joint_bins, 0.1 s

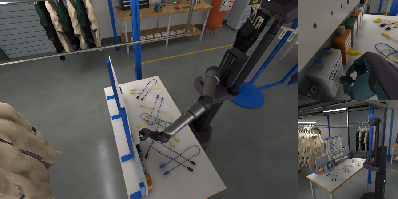R joints -45 89 -47 41 -4 55 148, 752 202 57, 60 -1 -80, -2 -100 0, 5, tips 11 35 121, 15 66 126, 6 44 62, -11 43 56, -22 42 51. Torso joints 762. Base. Camera 863 679 1087, -23 -61 -76, -94 34 1

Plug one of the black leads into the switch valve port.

127 127 128 130 128 127 128 7 128 128 128 128 128 128 128 128 128 128 128 128 128 128 128 128 128 128 128
